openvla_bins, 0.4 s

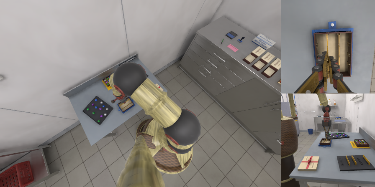R -166 87 959, 0 36 93, 59 75 -29, 1. Base. Camera 999, 0 -36 -93

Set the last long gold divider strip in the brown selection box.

127 131 133 128 128 128 0 128 128 128
